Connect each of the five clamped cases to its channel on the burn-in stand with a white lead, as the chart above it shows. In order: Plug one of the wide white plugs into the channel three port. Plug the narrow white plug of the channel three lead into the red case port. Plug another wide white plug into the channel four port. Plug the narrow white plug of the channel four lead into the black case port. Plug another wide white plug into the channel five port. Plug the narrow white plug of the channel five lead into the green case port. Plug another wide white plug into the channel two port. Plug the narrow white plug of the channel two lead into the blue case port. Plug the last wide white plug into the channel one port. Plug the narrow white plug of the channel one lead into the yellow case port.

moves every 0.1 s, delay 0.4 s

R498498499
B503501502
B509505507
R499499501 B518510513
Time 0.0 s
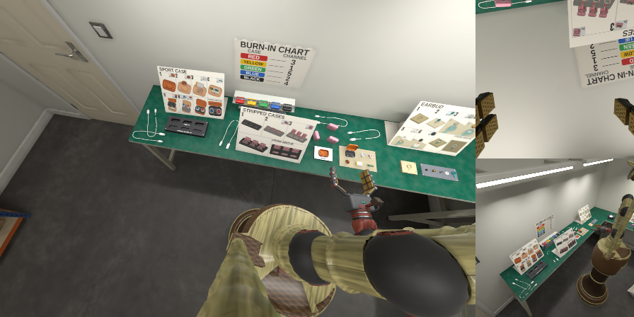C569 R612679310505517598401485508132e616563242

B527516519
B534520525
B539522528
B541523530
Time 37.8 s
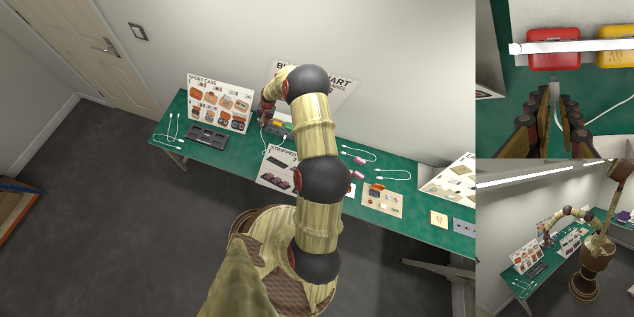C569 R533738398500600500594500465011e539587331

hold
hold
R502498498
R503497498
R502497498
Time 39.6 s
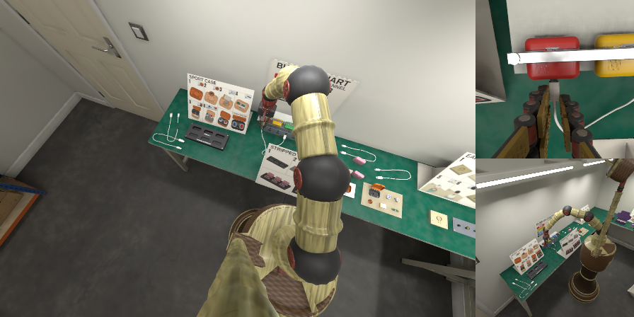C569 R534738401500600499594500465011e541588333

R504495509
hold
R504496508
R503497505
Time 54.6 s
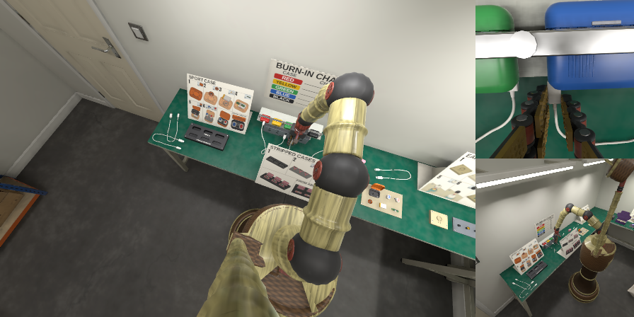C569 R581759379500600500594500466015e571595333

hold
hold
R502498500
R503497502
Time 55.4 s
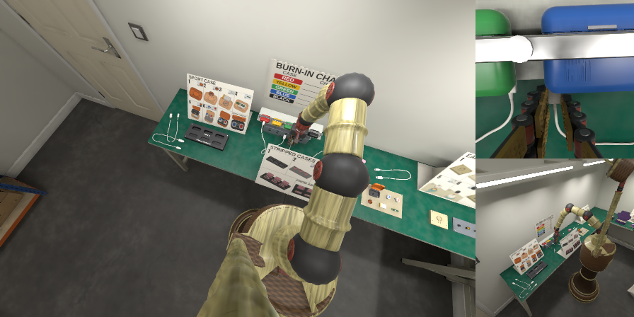C569 R582758380500600500594500466015e571595333

R502497504
R503497505
R503497506
R504496507
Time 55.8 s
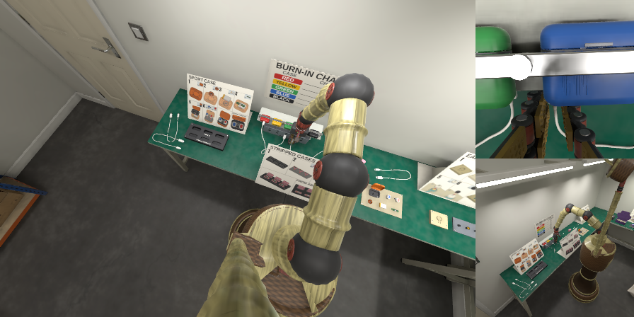C569 R582758382500600499594500466015e572596334

R504496509
R505496510
R505496511
R505495512
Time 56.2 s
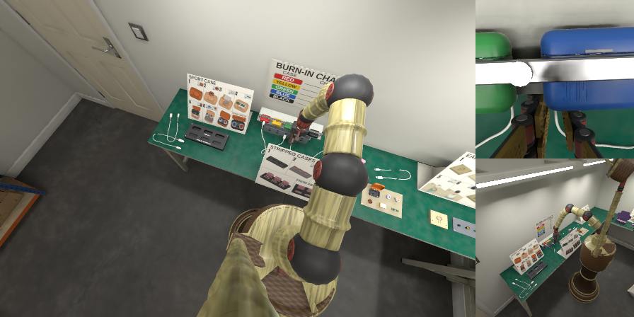C569 R583758383500600498594500466015e572597335

R505495512
hold
R504497508
R502498503
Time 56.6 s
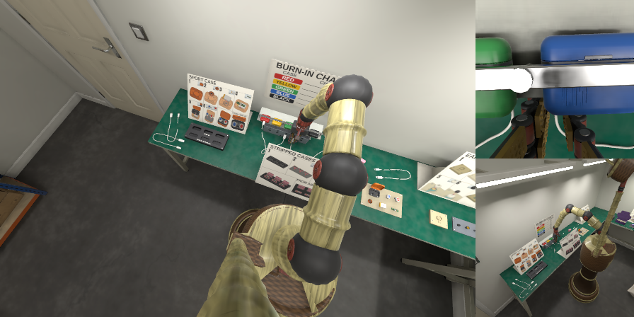C569 R583758384499600497594500466015e573598336

R501498500
R500498498
R500498498
hold
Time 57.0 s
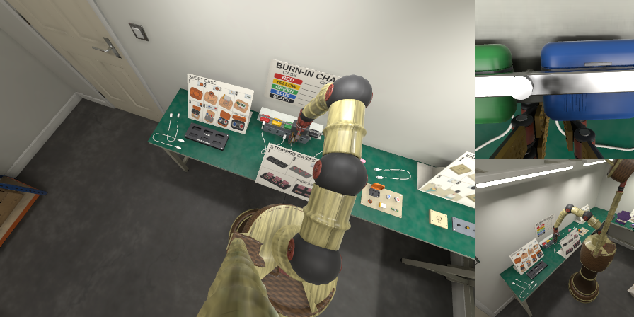C569 R583758384500600499594500466015e572597335

R500498498
hold
hold
hold
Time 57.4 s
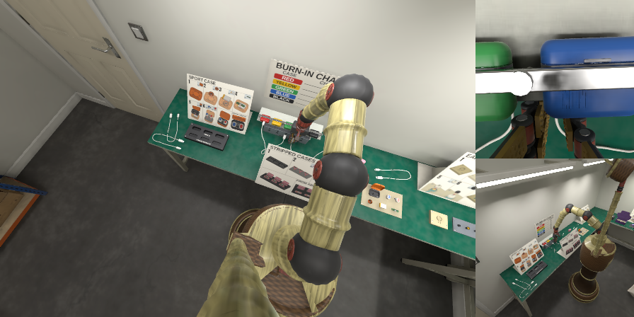C569 R583759383500600500594500466015e572596334

R500498498500500500511
hold
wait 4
R501497499
R501486496
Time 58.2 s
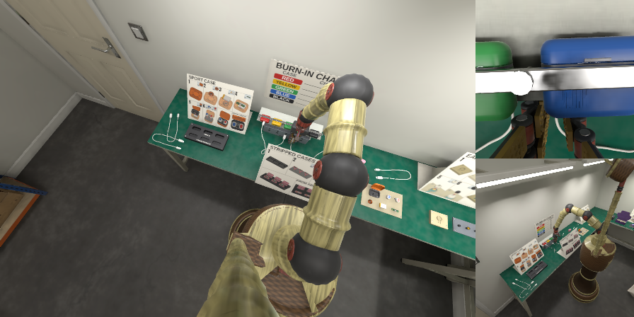C569 R583759383500600500594500466018e572596334

R503475492501502500500
R516472485503510500500
R532478476504519499500
R547483469506526499500
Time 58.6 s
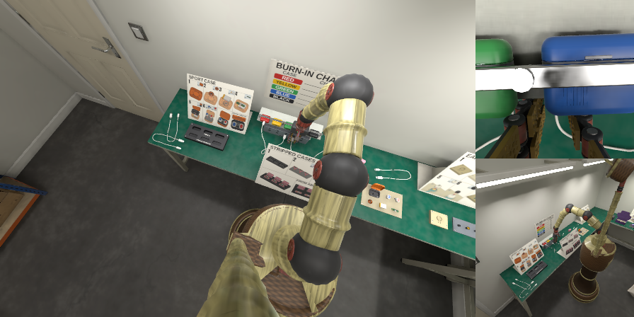C569 R583758383500600500594500466026e572595333

R555484467507530499524
R558484465507532499500
R559484468507532499500
R559485477506531499500
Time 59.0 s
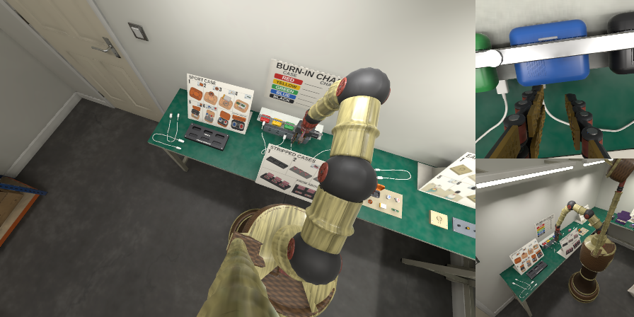C569 R594748375502600505584501445026e579584326

R561487490505529500500
R562491508500526502500
R562496520495525505500
R559501524491524507500
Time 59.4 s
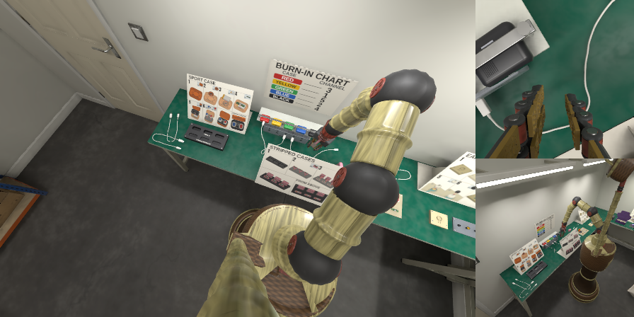C569 R614743364506599513556507418027e593578316

R552506518490522507500
R534513509493515504500
R515517503497508501500
R502512499
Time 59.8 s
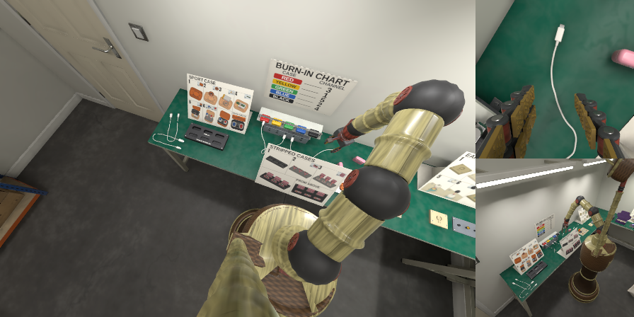C569 R642741370504600507518506402050e605586315

R498502499501500499500
R498497500
hold
hold
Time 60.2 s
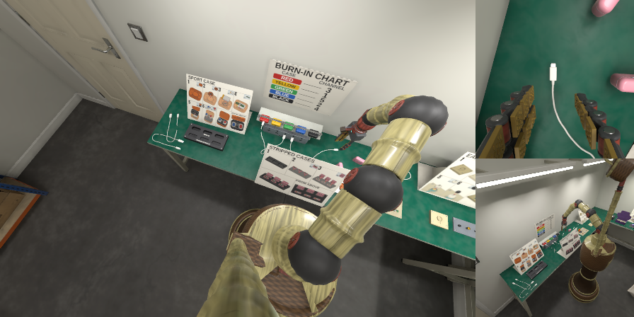C569 R651747371499600499503499400050e609598316

hold
hold
R498498500
R497498500
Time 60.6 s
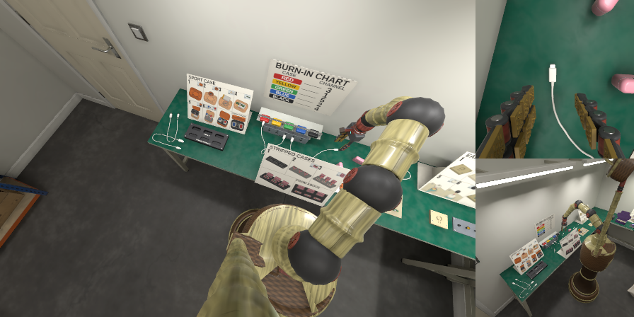C569 R651747372500600500503500400050e610598316

hold
hold
hold
R500511500500501500473
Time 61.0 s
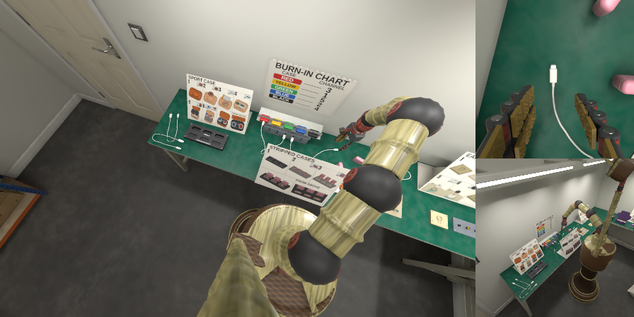C569 R651747372500600500504500400050e610598316

R501524500500503500500
R501533500500503500500
R502530501501503500500
R500523500
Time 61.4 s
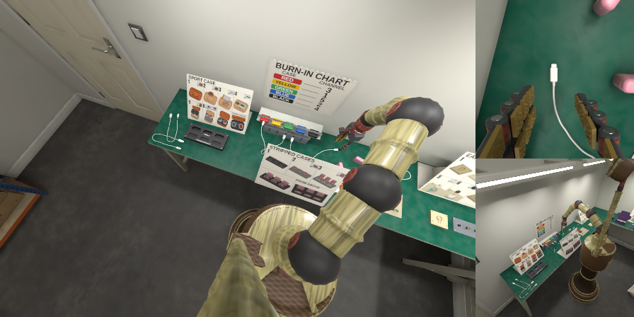C569 R651747372500600500503500400050e610599317

R499517498
R499512499
R498512498
R498507500
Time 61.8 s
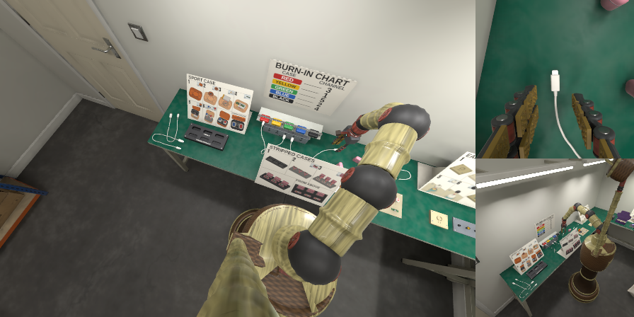C569 R652760373499600500499500400035e612610318

hold
R499502499500500500490
R499502499500500500490
R499502499500500500490
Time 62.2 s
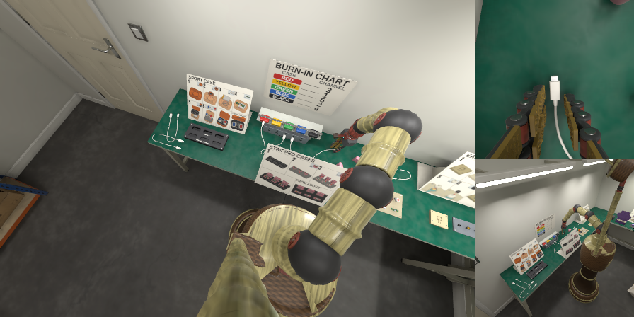C569 R652766373500600500499500400023e613614319

hold
hold
R498502499500500500490
R498501498500500500493
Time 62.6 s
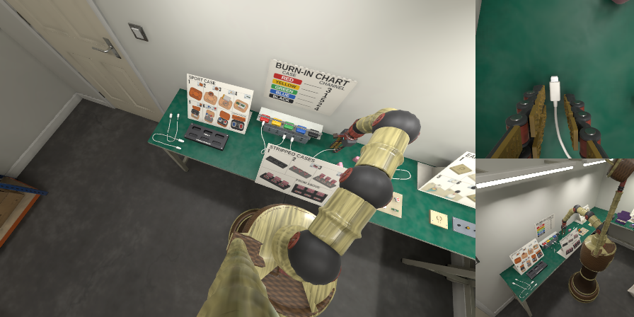C569 R652766373500600500499500400023e613615320

R498501497500501500494
R498501497500500500494
R498501498500500500494
hold
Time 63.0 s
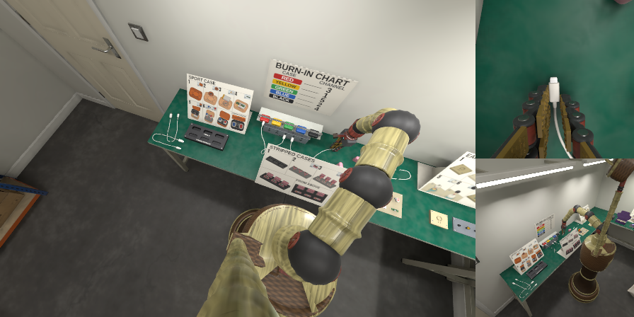C569 R652766373500600500499500400012e613615319

hold
R498488498
R496475497500498500500
R489462497501491499500
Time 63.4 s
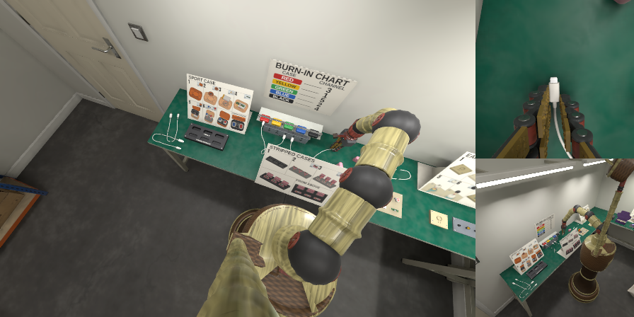C569 R652766373500600500499500400011e613615319

R478460493501483499500
R468462491501476498500
R462467490501471498500
R458472490501469498500
R457477490500468499500
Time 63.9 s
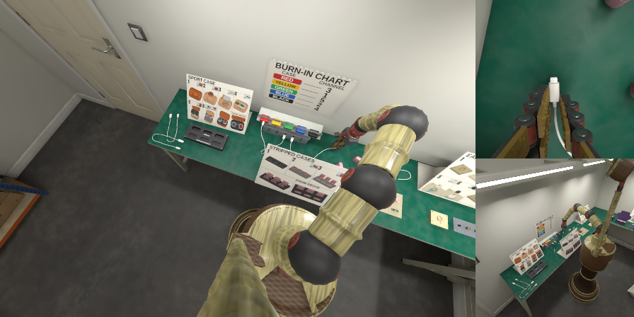C569 R649757372501600502507501400011e609601317

R455483490500468499500
R453488491499468499500
R452487496498469500500
R453483502497469501500
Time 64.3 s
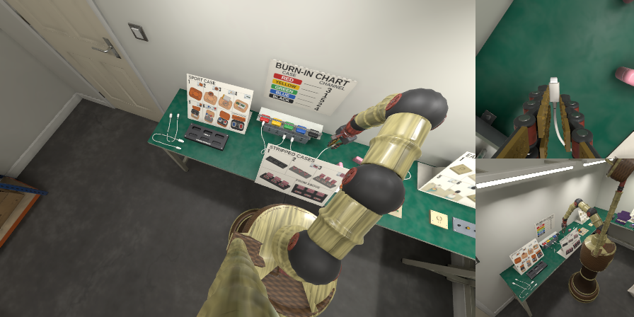C569 R633743368503600505551503414011e600585316

R459478508496472502500
R468478511496477502500
R481493511497485502500
R492511508499492501500
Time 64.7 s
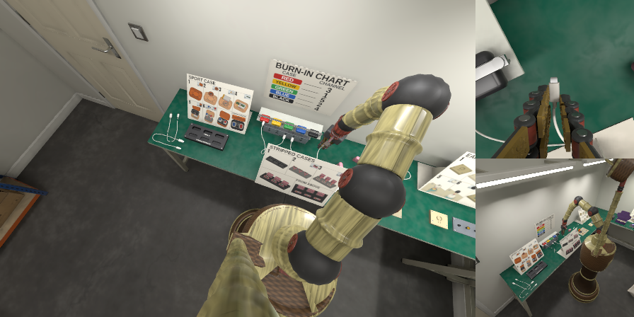C569 R616739366503600504580501440011e589576317

R500518506
R504510508
R504502505
R501499500
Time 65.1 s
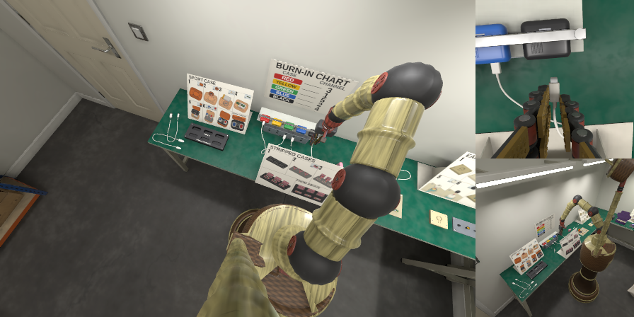C569 R605734370500600500594500465011e584576319

R500498498500500500500
hold
hold
R501499501
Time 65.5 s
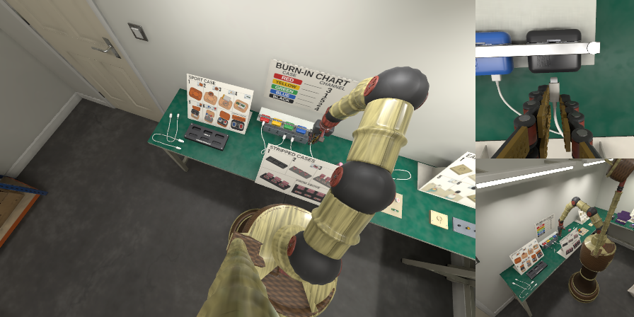C569 R605739372500600500594500466011e584579320

R502498503
R503498504
R503498504
R502498503
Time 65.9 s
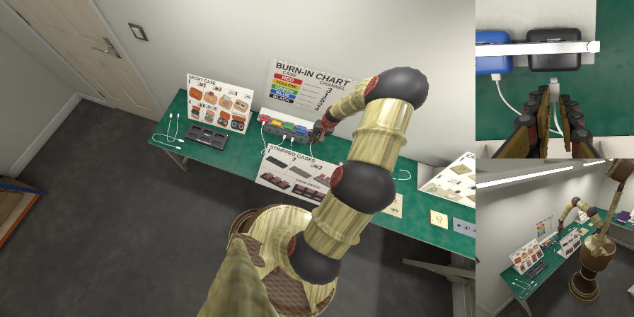C569 R605738372500600500594500466011e584579321

R502498504
R503498505
R503497507
R504497508
